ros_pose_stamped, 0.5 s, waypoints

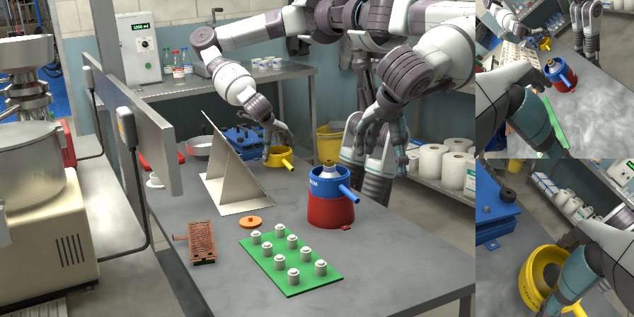R 283 -140 60, -1 0 -100, -93 -37 1, 119, tips 21 -20 150, 30 129 154, 6 121 154. L 425 682 305, 1 0 -100, 17 99 0, 119, tips 21 22 147, 30 -137 149, 5 -138 150. Base. Camera 1121 1533 716, -35 -88 -34, -91 40 -9
right_pose: {position: {x: 0.2826, y: -0.1402, z: 0.0597}, orientation: {x: 0.828, y: -0.560, z: -0.004, w: 0.002}}
right_gripper: {position: 0.1190}
right_thumb: {thumb_x: 0.0207, thumb_y: -0.0197, thumb_z: 0.1496}
right_index: {index_x: 0.0301, index_y: 0.1288, index_z: 0.1538}
right_middle: {middle_x: 0.0056, middle_y: 0.1209, middle_z: 0.1544}
left_pose: {position: {x: 0.4253, y: 0.6822, z: 0.3051}, orientation: {x: 0.084, y: 0.996, z: -0.001, w: 0.003}}
left_gripper: {position: 0.1190}
left_thumb: {thumb_x: 0.0214, thumb_y: 0.0219, thumb_z: 0.1474}
left_index: {index_x: 0.0296, index_y: -0.1374, index_z: 0.1493}
left_middle: {middle_x: 0.0055, middle_y: -0.1381, middle_z: 0.1500}
base: {forward: 0.0000, left: 0.0000, turn_left: 0.000}

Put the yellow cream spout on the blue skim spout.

right_pose: {position: {x: 0.2972, y: -0.0462, z: 0.1114}, orientation: {x: 0.631, y: -0.776, z: -0.006, w: 0.001}}
right_gripper: {position: 0.1092}
right_thumb: {thumb_x: 0.0211, thumb_y: 0.0110, thumb_z: 0.1569}
right_index: {index_x: 0.0291, index_y: 0.1111, index_z: 0.1583}
right_middle: {middle_x: 0.0059, middle_y: 0.1120, middle_z: 0.1544}
left_pose: {position: {x: 0.4249, y: 0.6822, z: 0.3047}, orientation: {x: 0.084, y: 0.996, z: -0.001, w: 0.003}}
left_thumb: {thumb_x: 0.0214, thumb_y: 0.0222, thumb_z: 0.1477}
left_index: {index_x: 0.0297, index_y: -0.1373, index_z: 0.1493}
base: {forward: -0.0001, left: 0.0000, turn_left: 0.000}
